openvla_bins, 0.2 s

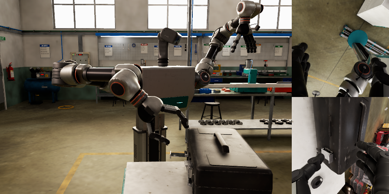R 96 115 786, 73 68 9, 69 -72 -9, 67, tips 0 -43 145, 23 41 146, 0 41 146, -23 41 146. L 560 -273 1363, 0 99 17, -90 7 -43, 126, tips 0 76 145, 23 -74 147, 0 -74 147, -23 -74 147. Base. Camera 481, 0 -99 -17

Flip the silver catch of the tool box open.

121 152 116 130 137 115 136 128 128 128 128 128 128 128 128 128 128 128 128 128 128 128 128 128 128 255 128 128 128 128 128 128 128 128 128 128 128 128 128 128 128
